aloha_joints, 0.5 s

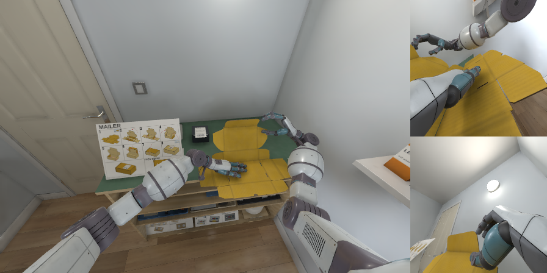R joints 46 21 35 61 109 -91 -59, 735 -471 1090, 38 90 -23, 40 6 92, 49, tips 21 24 153, 30 93 154, 5 94 154. L joints 57 15 -64 85 74 -51 -41, 605 -219 839, 2 -24 -97, -3 97 -24, 35, tips 73 -128 92, 38 -177 120, 6 -190 126. Torso joints 539. Base. Camera 149 -14 1529, 77 -14 -62, -18 -98 0
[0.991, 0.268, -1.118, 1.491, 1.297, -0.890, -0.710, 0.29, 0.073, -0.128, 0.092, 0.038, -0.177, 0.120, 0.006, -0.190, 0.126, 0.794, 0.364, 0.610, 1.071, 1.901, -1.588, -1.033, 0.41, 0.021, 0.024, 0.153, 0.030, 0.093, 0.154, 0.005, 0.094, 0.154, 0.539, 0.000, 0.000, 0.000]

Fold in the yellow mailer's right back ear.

[1.014, 0.256, -1.146, 1.474, 1.258, -0.931, -0.663, 0.17, 0.072, -0.128, 0.092, 0.038, -0.176, 0.120, 0.007, -0.171, 0.143, 0.643, 0.417, 0.618, 1.246, 1.706, -1.242, -0.421, 0.47, 0.021, 0.019, 0.153, 0.030, 0.097, 0.155, 0.005, 0.096, 0.155, 0.538, 0.000, 0.000, 0.000]
